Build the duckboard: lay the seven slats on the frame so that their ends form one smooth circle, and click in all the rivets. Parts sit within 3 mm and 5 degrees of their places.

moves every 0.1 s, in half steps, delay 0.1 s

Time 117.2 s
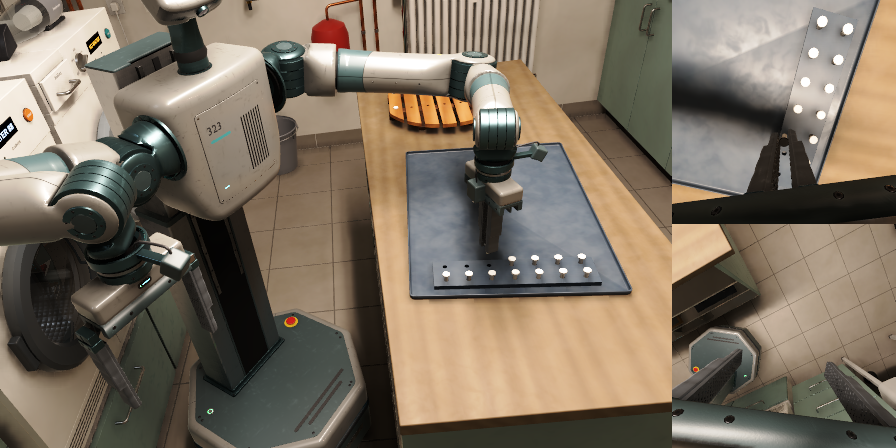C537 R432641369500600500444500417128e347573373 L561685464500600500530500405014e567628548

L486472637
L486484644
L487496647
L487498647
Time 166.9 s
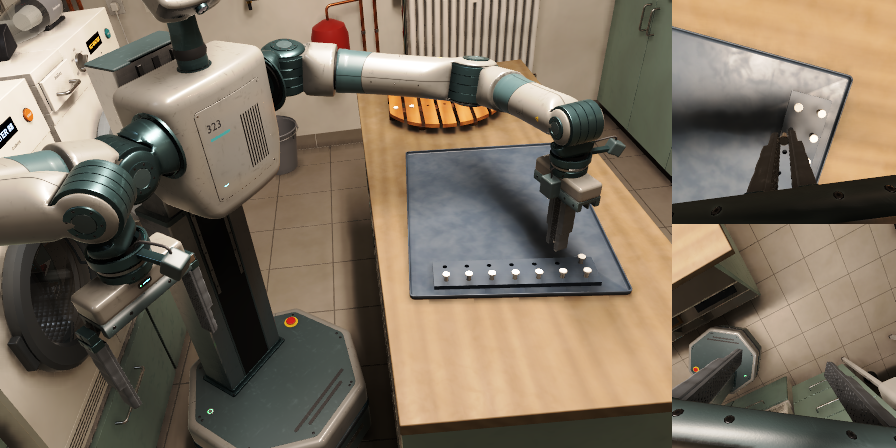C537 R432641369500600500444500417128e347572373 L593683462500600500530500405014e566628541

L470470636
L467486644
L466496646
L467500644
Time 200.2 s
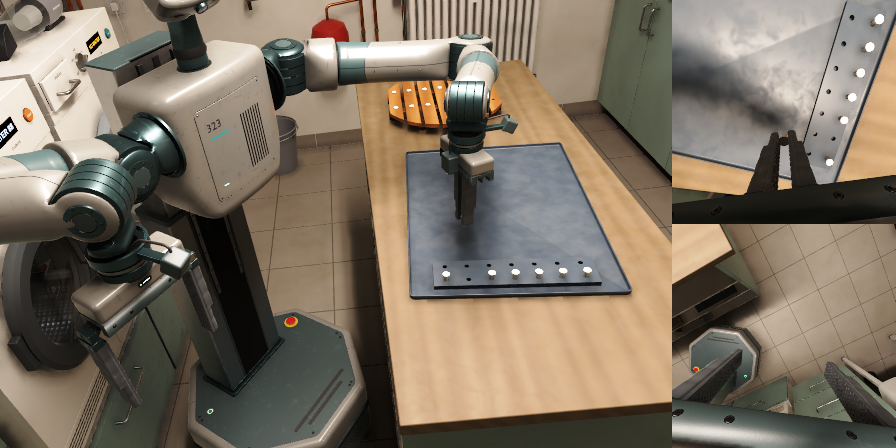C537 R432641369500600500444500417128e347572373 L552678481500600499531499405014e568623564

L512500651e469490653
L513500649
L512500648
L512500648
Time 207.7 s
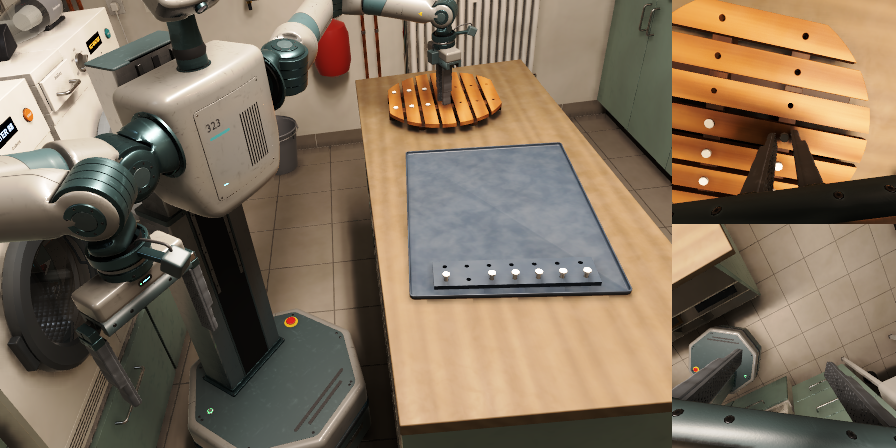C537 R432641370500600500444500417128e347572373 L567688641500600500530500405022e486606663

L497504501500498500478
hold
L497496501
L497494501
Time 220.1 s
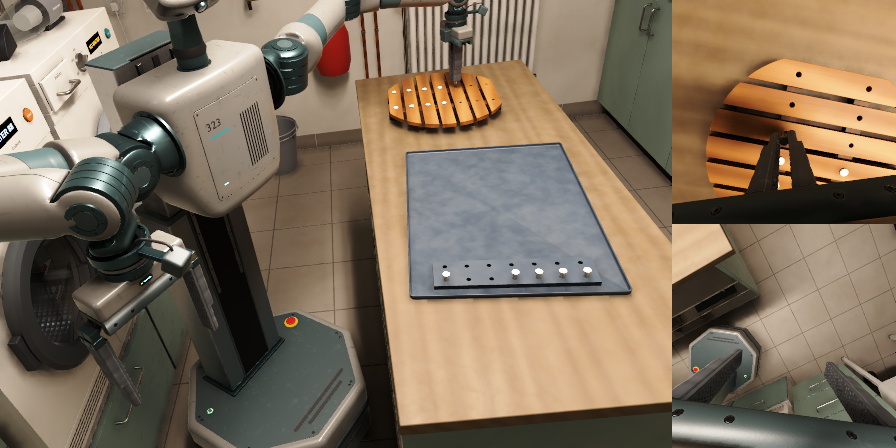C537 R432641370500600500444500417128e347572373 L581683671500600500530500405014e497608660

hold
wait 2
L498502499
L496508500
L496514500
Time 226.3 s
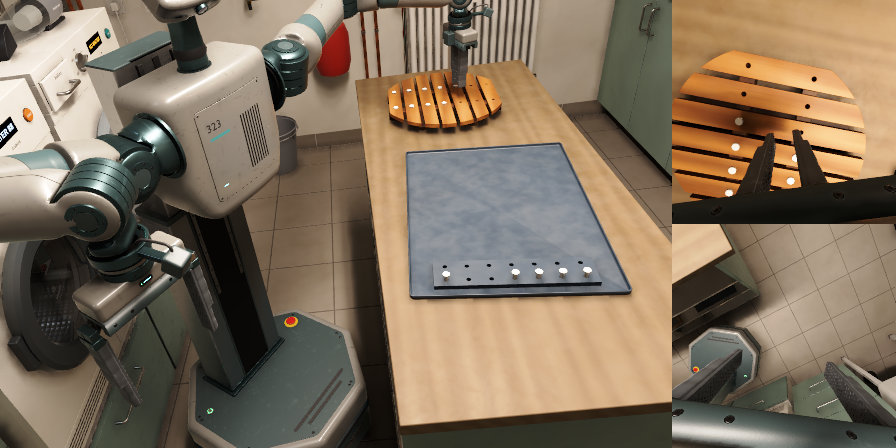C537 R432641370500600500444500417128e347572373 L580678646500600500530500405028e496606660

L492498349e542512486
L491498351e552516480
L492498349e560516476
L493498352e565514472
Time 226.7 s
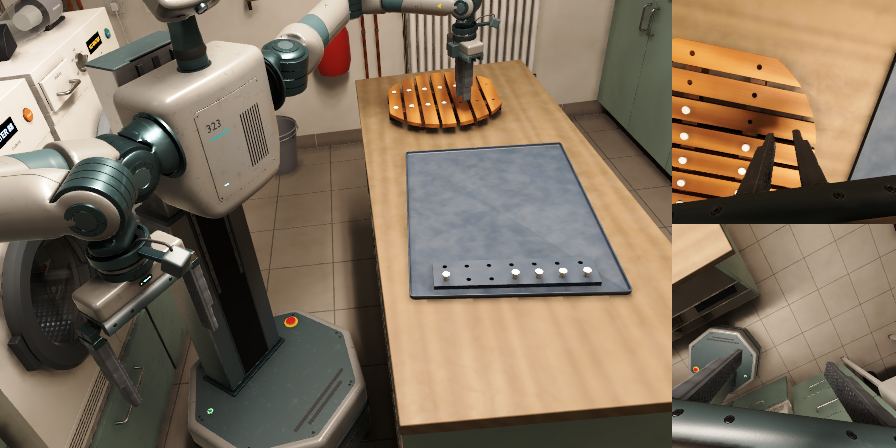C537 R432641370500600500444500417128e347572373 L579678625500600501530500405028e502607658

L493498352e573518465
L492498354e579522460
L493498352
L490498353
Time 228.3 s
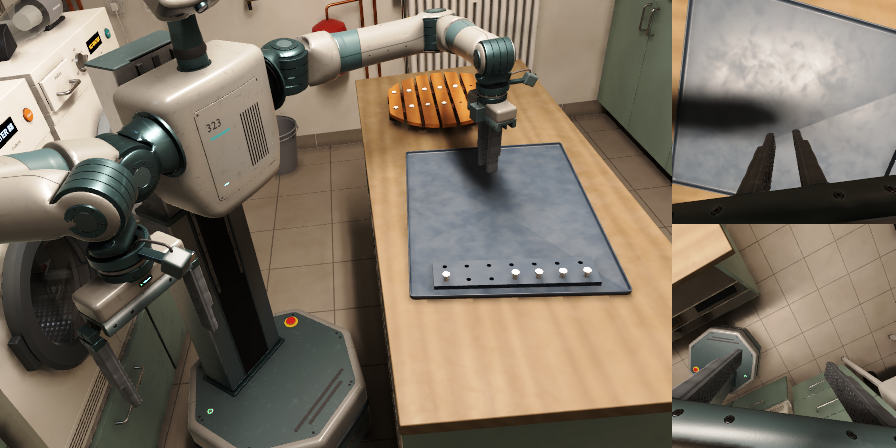C537 R432641369500600500444500417128e347572373 L574678524500600500530500405028e557621606

L492498354
L492498354
L492498354
L492498354
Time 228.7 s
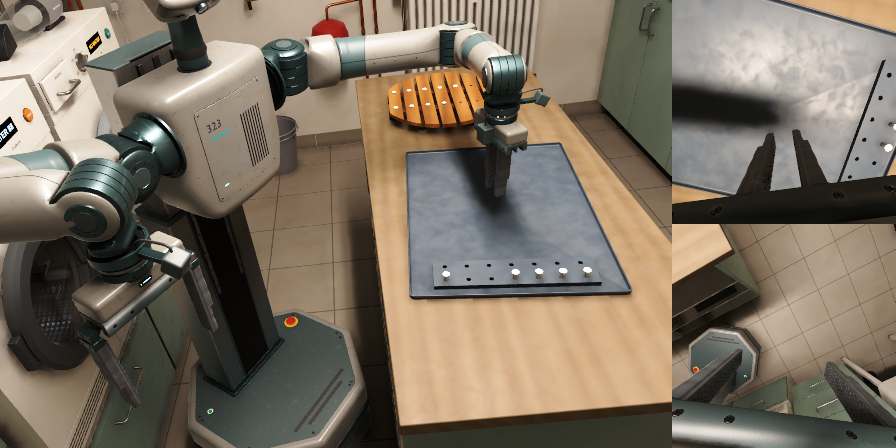C537 R432641369500600500444500417128e347572373 L573678499499600500530500405028e565623583

L493500355
L493502355
L492508357
L494522362498500499500
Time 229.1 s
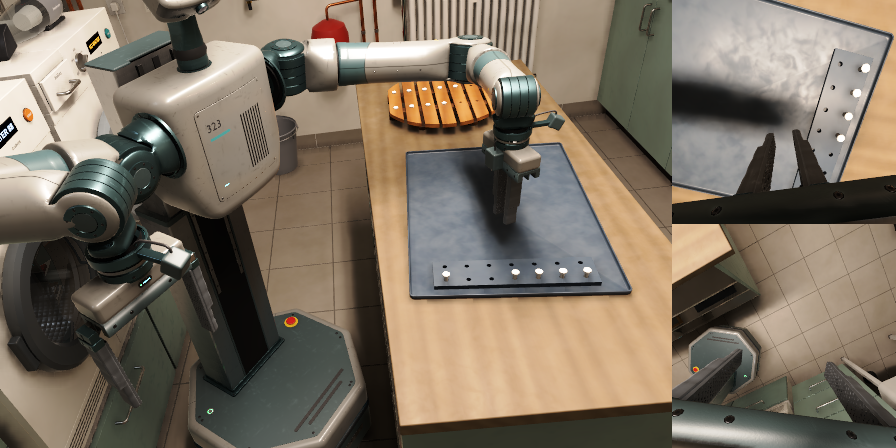C537 R432641369500600500444500417128e347572373 L572678478499600500530501405028e568623558

L494534374
L496546408
L497548444
L500536477
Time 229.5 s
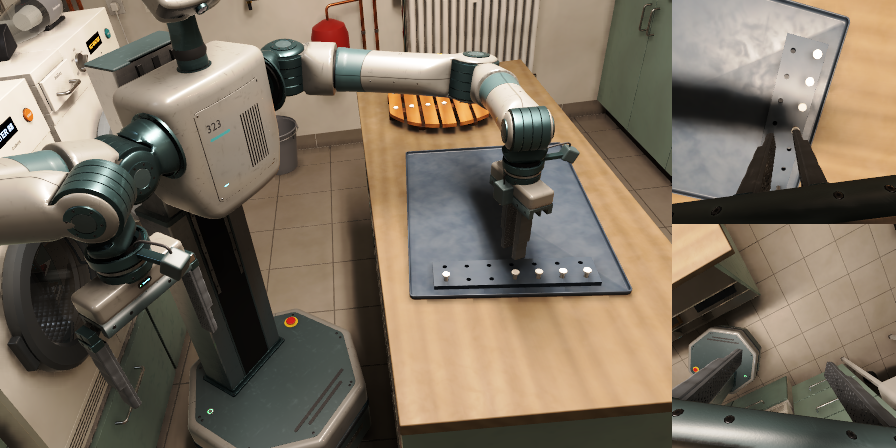C537 R432641369500600500444500417128e347572373 L570682453499600501530501405028e565625537

hold
hold
hold
hold
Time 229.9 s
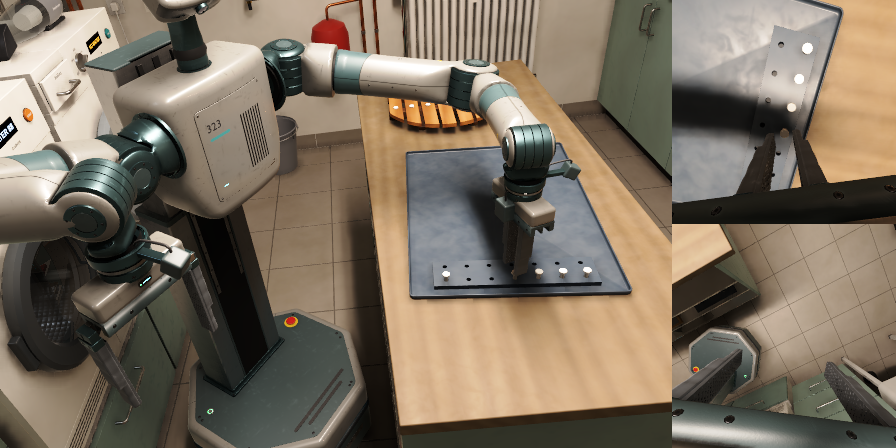C537 R432641369500600500444500417128e347572373 L570687450500600500530500405028e564628534

hold
hold
L499498506
hold
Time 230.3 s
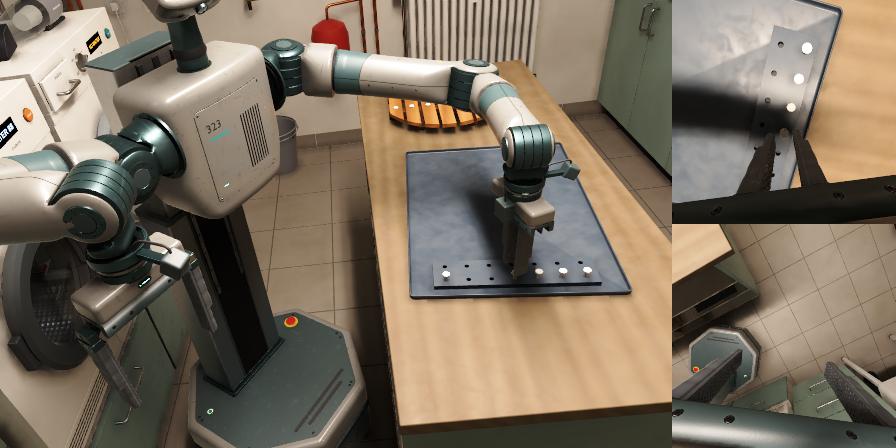C537 R432641369500600500444500417128e347572373 L570687450500600500530500405028e564628534

hold
hold
L501500503
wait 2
L501518503
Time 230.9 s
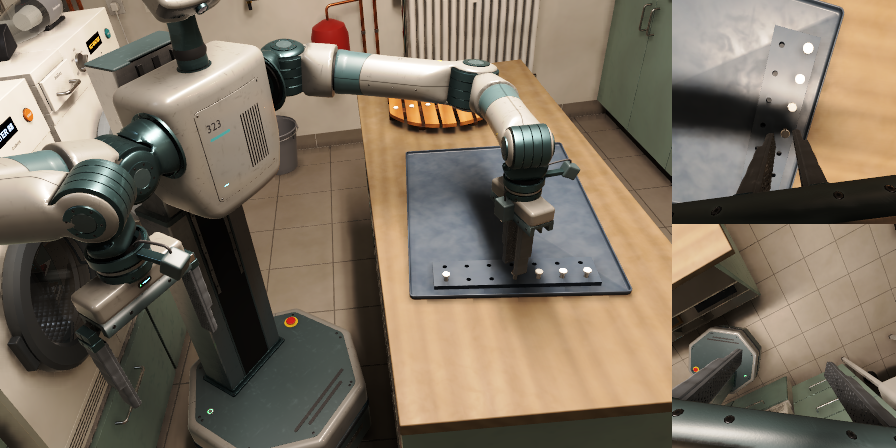C537 R432641369500600500444500417128e347572373 L570687450500600500530500405028e565628535

L502534501e498512496
L502540501
L502528501
hold
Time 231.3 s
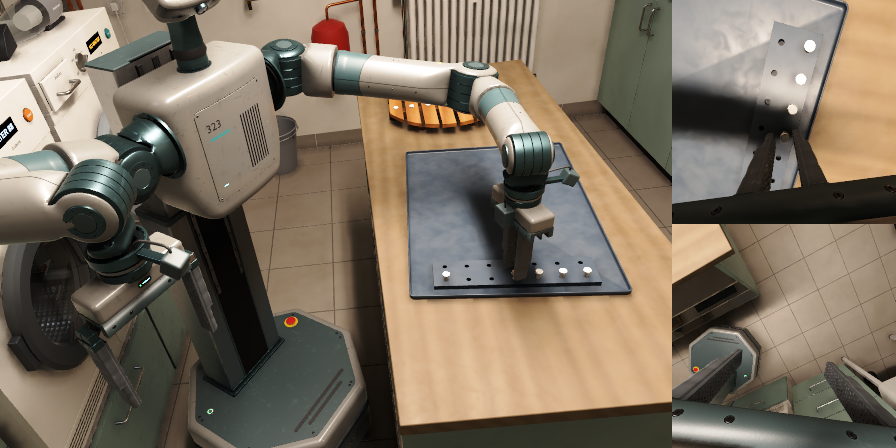C537 R432641369500600500444500417128e347572373 L571692450500600500530500405028e564629535

hold
hold
L499498502500498500472
hold
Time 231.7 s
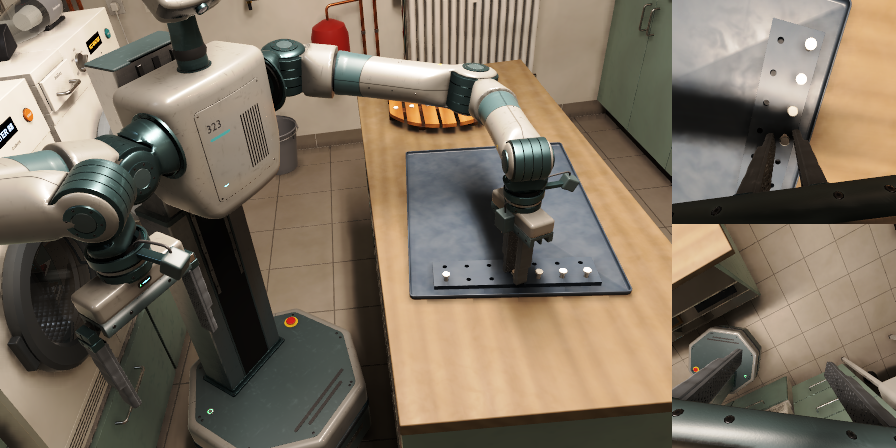C537 R432641369500600500444500417128e347572373 L571694450500600500530500405028e564630535

hold
hold
L500496504
L500480504
L500458507
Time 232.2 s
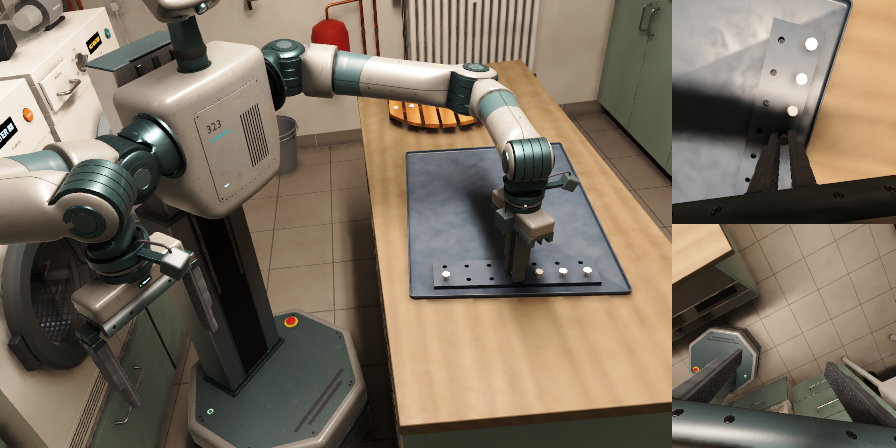C537 R432641369500600500444500417128e347572373 L571693450500600500531500405014e564630535

L500432526
L501420555
L503428594
L504448623
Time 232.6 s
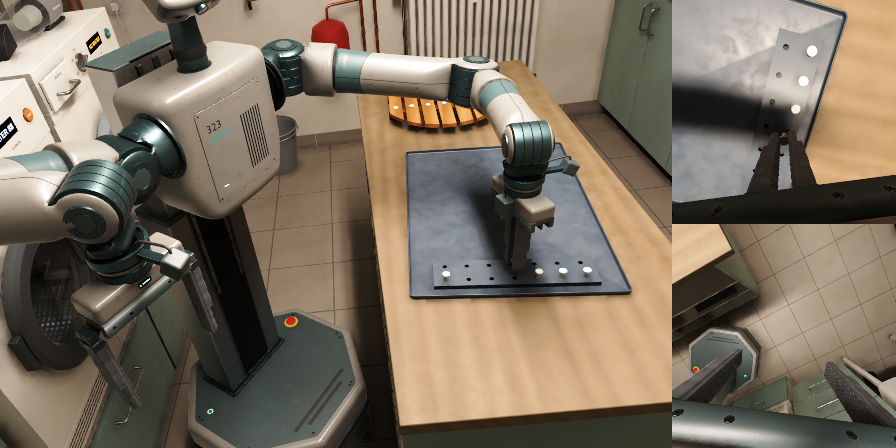C537 R432641369500600500444500417128e347572373 L571685453500600500531500405014e565626538

L504472641
L504488649
L503496650
L503500650
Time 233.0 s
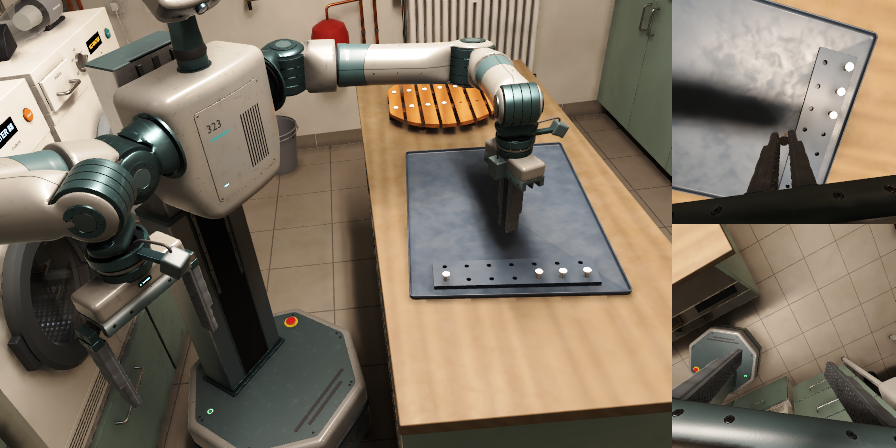C537 R432641369500600500444500417128e347572373 L572678474500600499531499405014e568623558

L503500650
L505500651
L505500651
L505500651
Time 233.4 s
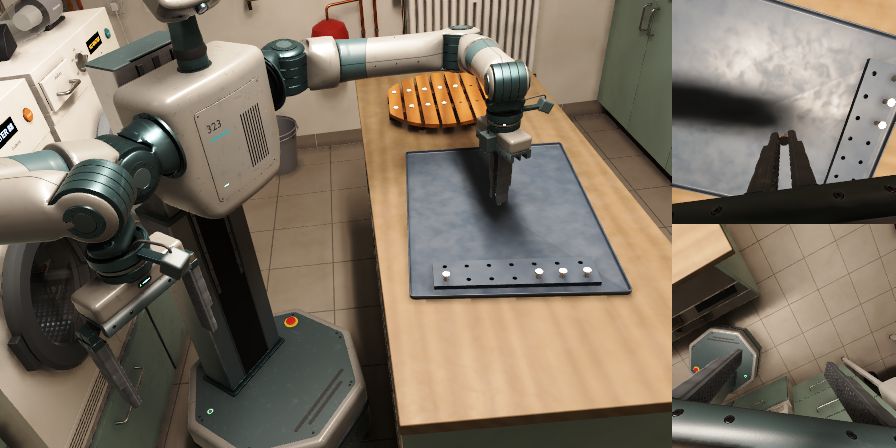C537 R432641369500600500444500417128e347572373 L573678498500600499531499405014e565623582

L503500650
L504500649e441482633
L503500648
L503500648
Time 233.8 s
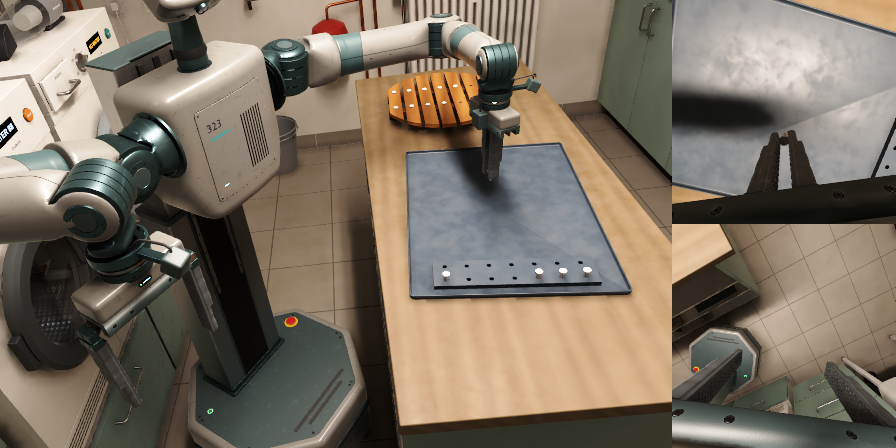C537 R432641369500600500444500417128e347572373 L574678523500600499531499405014e557622606

L503498648
L504498649
L504498649
L503500648
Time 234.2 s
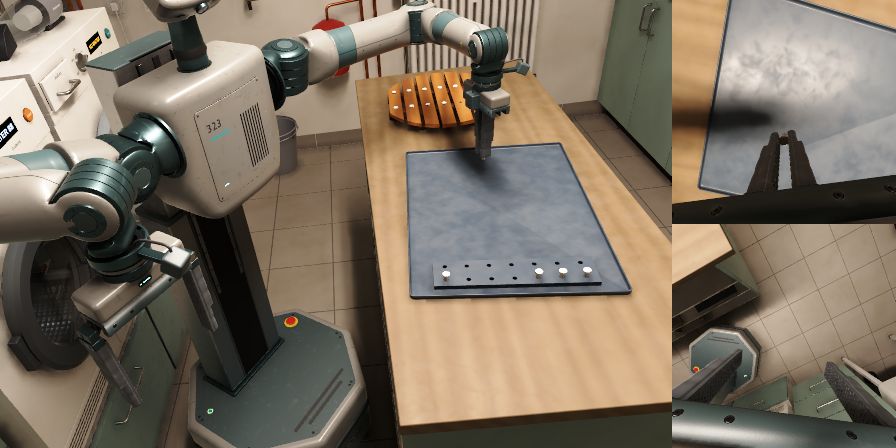C537 R432641369500600500444500417128e347572373 L575679547500600500531500405014e544619626

L503500648
L503500648
L504498649
L504498649
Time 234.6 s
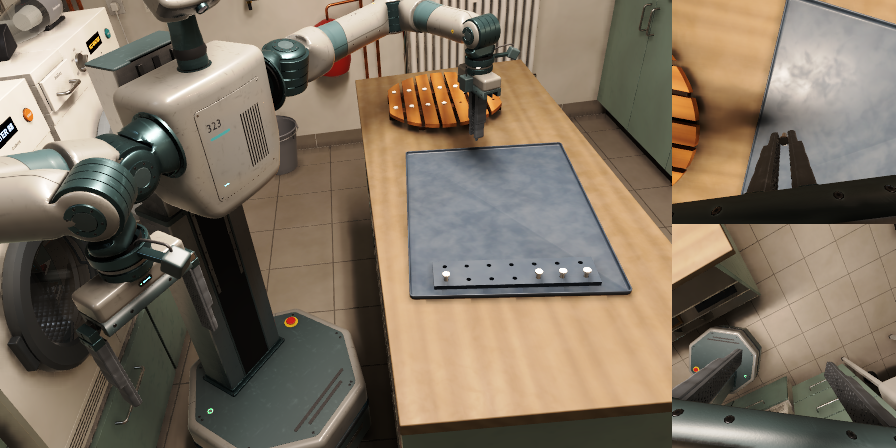C537 R432641370500600500444500417128e347572373 L576679568499600500531500405014e529614642

L503498648
L503498648e415478551
L503500648e423484541
L504498649e429490536
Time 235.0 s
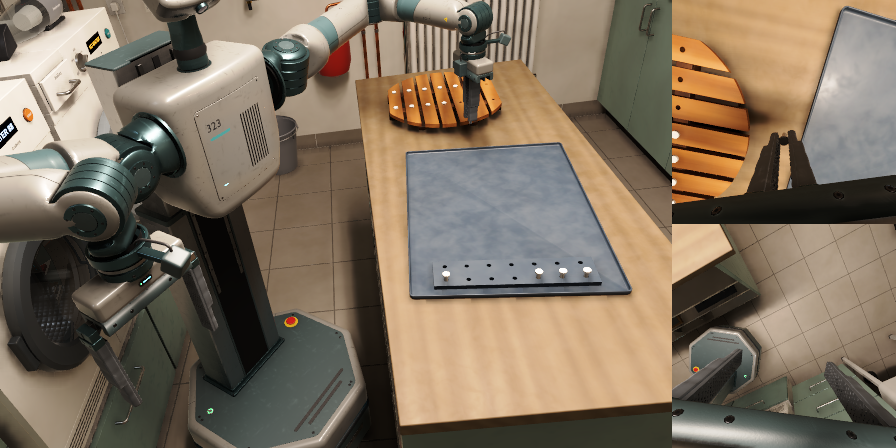C537 R432641370500600500444500417128e347572373 L577679596499600499531500405014e514610652

L503500648
L503502648
L503506643
L502512633
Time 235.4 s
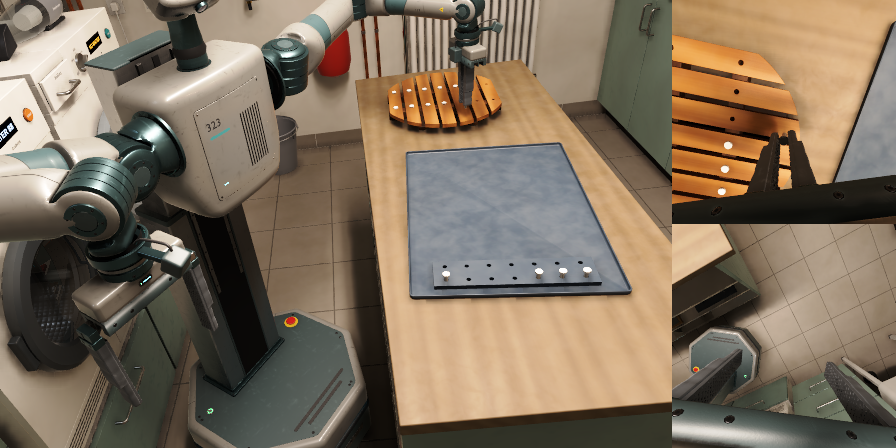C537 R432641370500600500444500417128e347572373 L578679617499600499531499405014e503608658

L502518607501502498500
L501522578
L500518542
L497508520
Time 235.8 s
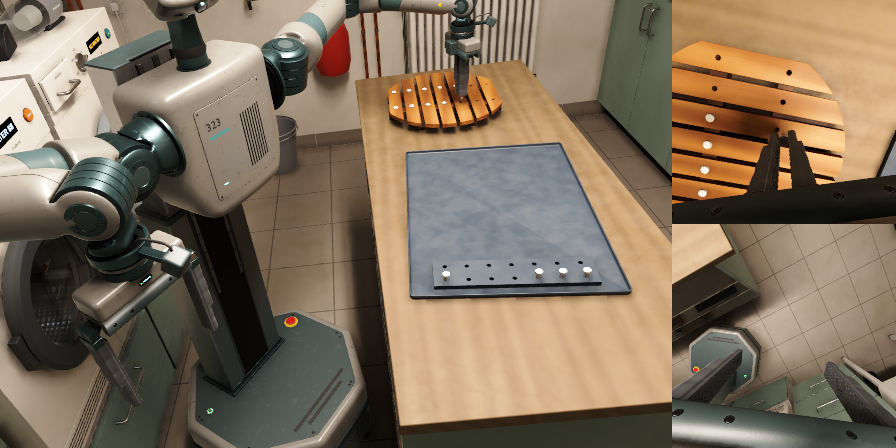C537 R432641370500600500444500417128e347572373 L579682639499600499530499405014e498606659

hold
hold
hold
hold
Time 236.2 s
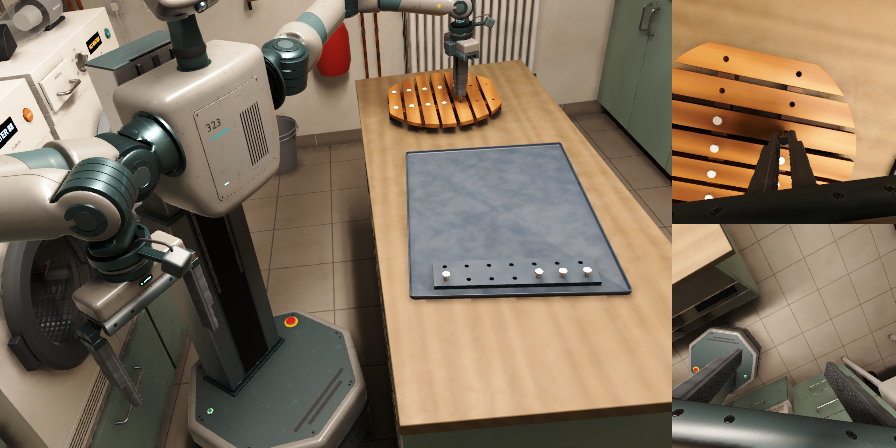C537 R432641370500600500444500417128e347572373 L579683642500600500530500405014e497606660

hold
L498498499
L499498497
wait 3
L497500498
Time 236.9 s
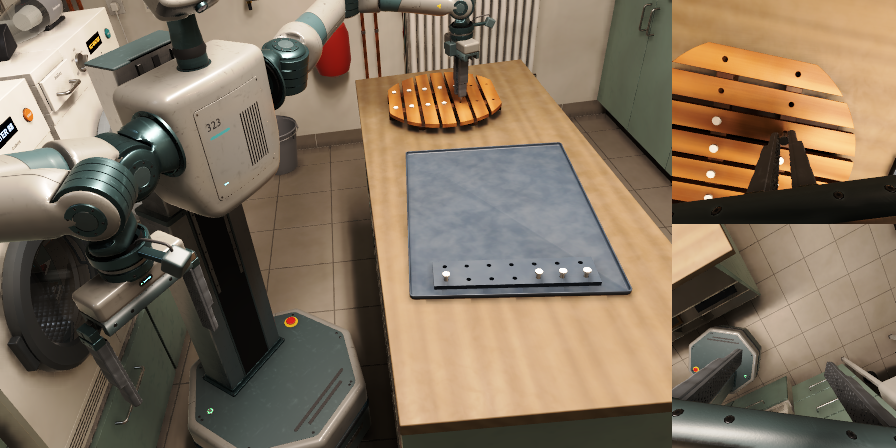C537 R432641370500600500444500417128e347572373 L580683641500600500530500405014e497606660

L497506498
L497510498
L496514500
L497516501
L497518501e503506499
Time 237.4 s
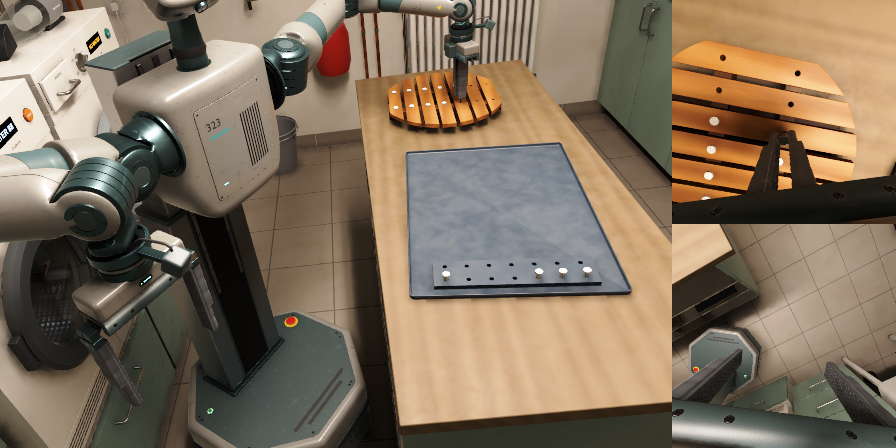C537 R432641370500600500444500417128e347572373 L579685641500600500530500405014e497606660

Le503506499
hold
hold
hold
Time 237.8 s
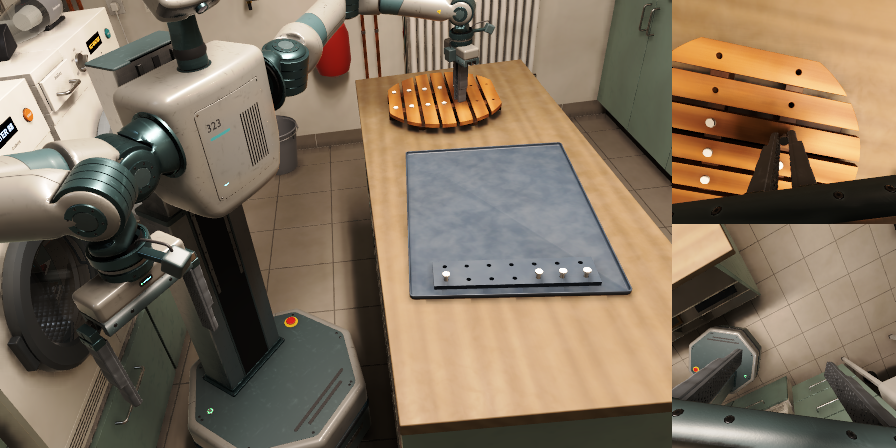C537 R432641370500600500444500417128e347572373 L579688641500600500530500405014e498607660

L498500499500500500510
L498498499500500500508
L498486499
L500470500
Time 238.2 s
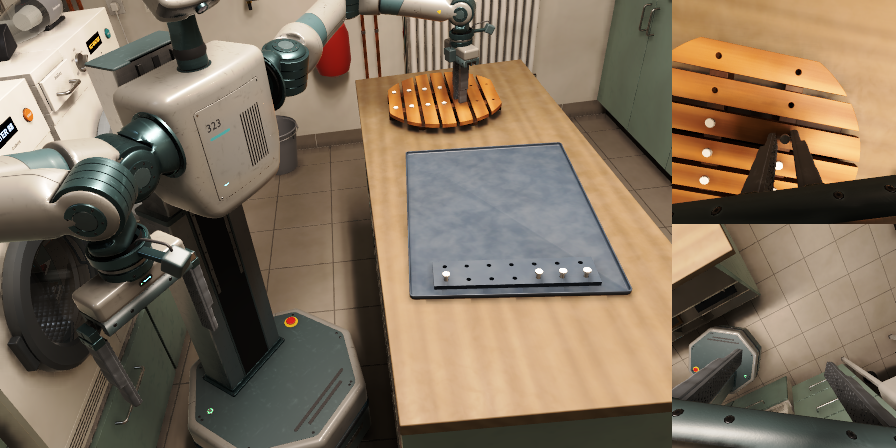C537 R432641370500600500444500417128e347572373 L579688641500600500530500405022e498607659

L498470499
L498478499500500500485
L498492499
L498500499
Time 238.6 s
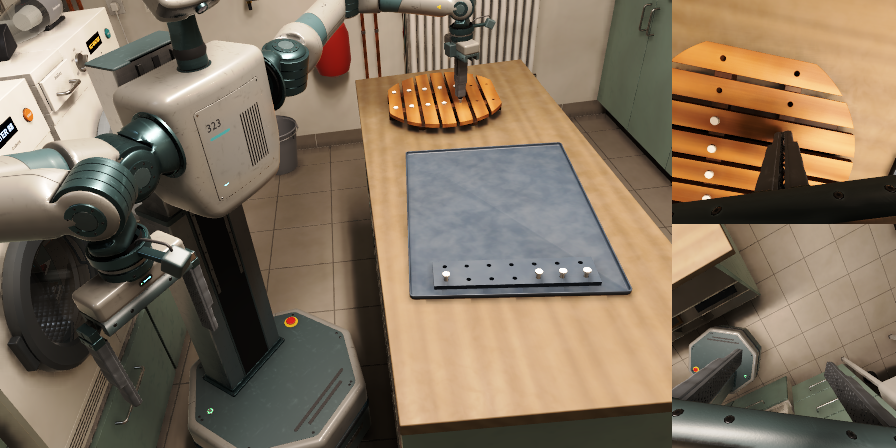C537 R432641370500600500444500417128e347572373 L579684641500600500530500405003e497606660

L500510500
L497522501
L497532501
L497536501
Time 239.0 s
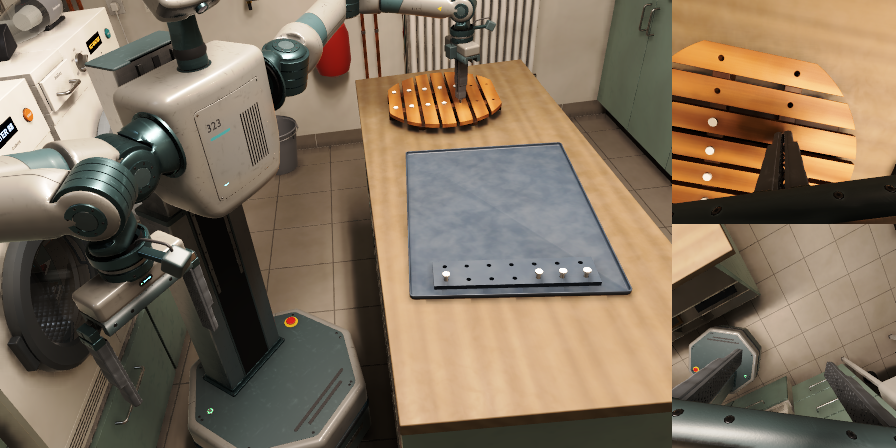C537 R432641370500600500444500417128e347572373 L580685641499600500530500405003e498606659

L497528501
L497524501500500500500
hold
hold
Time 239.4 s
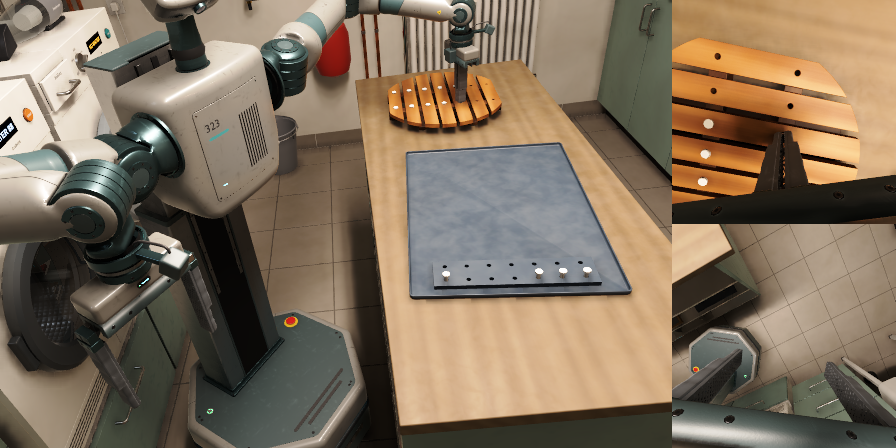C537 R432641369500600500444500417128e347572373 L580688641501600500530500405003e498606659

hold
L496506502e499510502
L496496502
L496494502
L497492501500500500519
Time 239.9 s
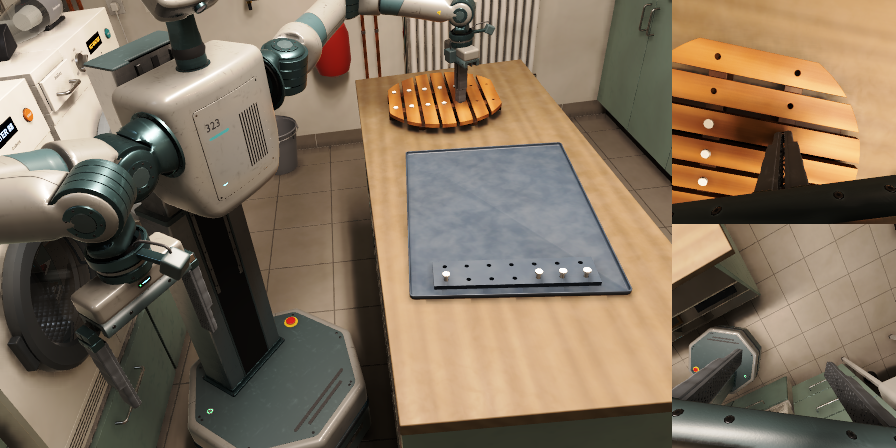C537 R432641369500600500444500417128e347571373 L580688641500600500530500405003e498607659

L497494501
L498496499
L498504499
L498508499
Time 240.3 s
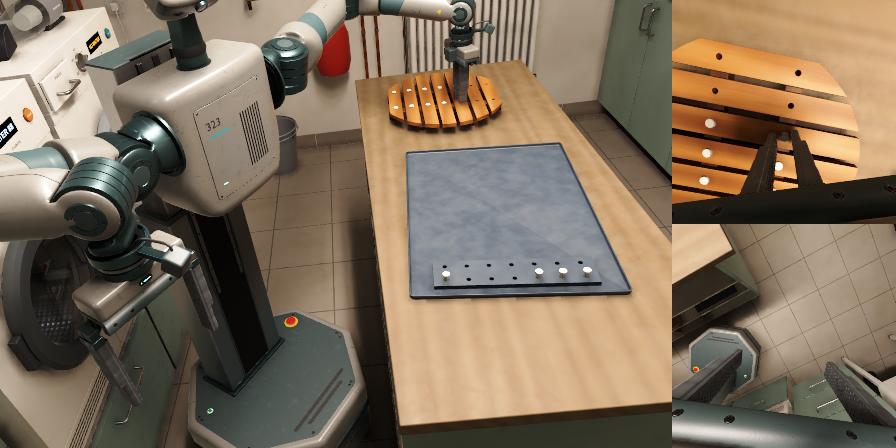C537 R432641370500600500444500417128e347571373 L580688641500600500530500405022e498607660

L497508501
L497504501500500500478
hold
L497496501
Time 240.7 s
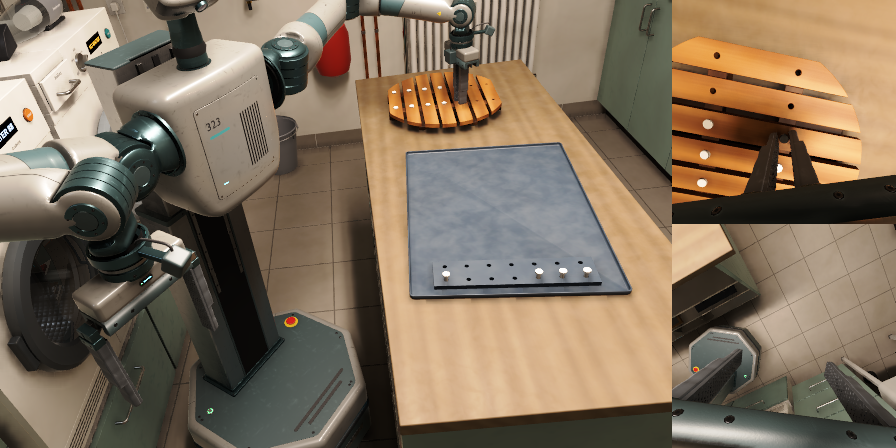C537 R432641370500600500444500417128e347571373 L580689641500600500530500405017e498607660

L497494501
hold
L497492501
hold
hold
L497492501500500500514
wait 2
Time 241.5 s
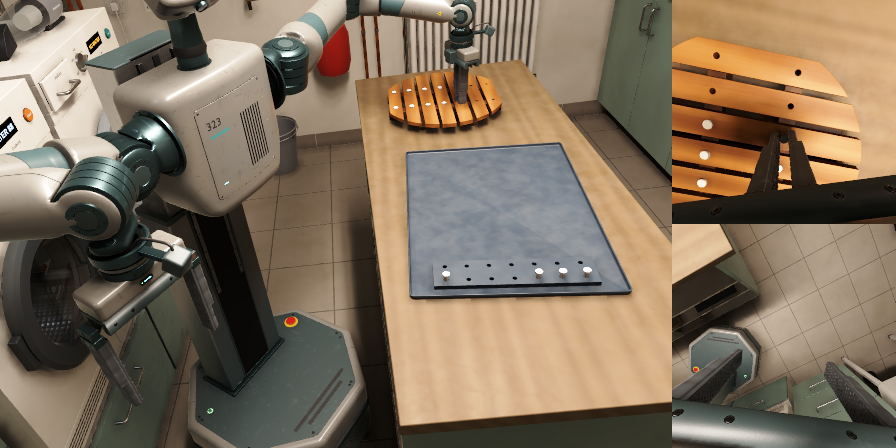C537 R432640370500600500444500417128e347571373 L580689641500600500530500405015e498607660

hold
L498496499
L498476496
L497454486
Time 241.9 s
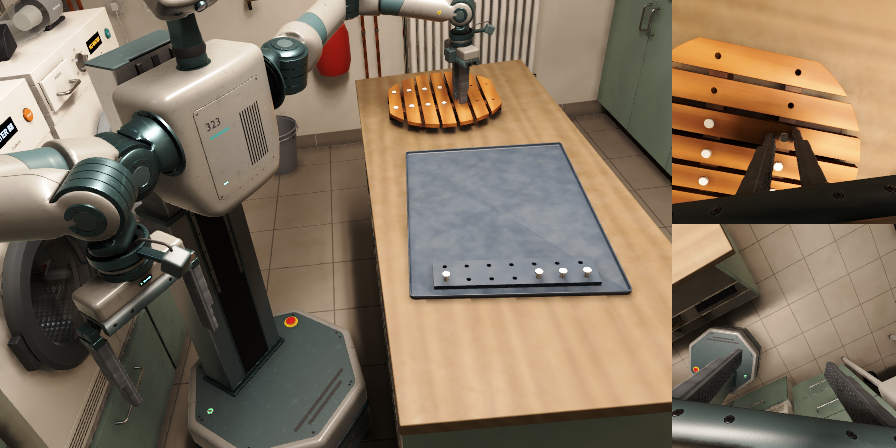C537 R432641370500600500444500417128e347571373 L580688641500600500530500405028e498607660

L497442451
L501448411
L501464376
L501480362e549516481
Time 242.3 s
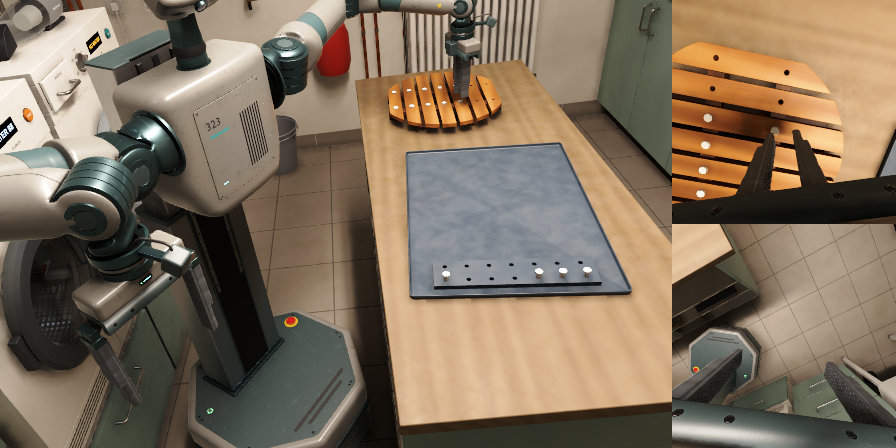C537 R432640370500600500444500417128e347571373 L580681635500600500530500405028e498606659

L500490356
L500494356
L501496355
L501498355
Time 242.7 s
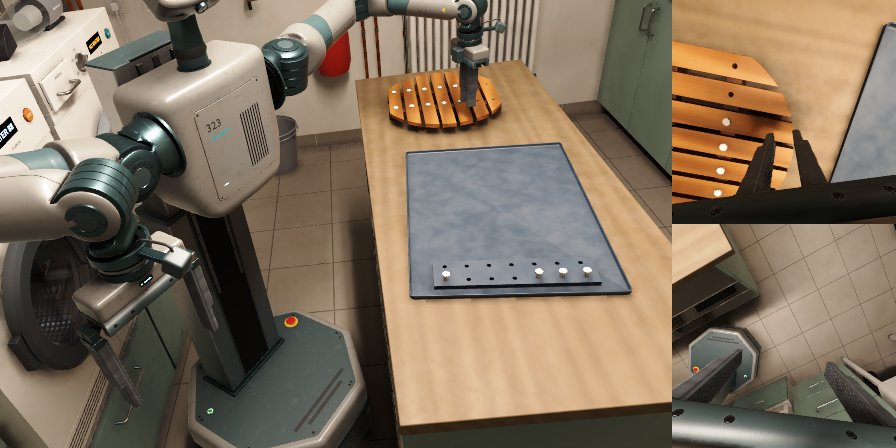C537 R432641369500600500444500417128e347572373 L580678611500600500530500405028e507609656

L501498355
L501498355
L501496355
L501498355
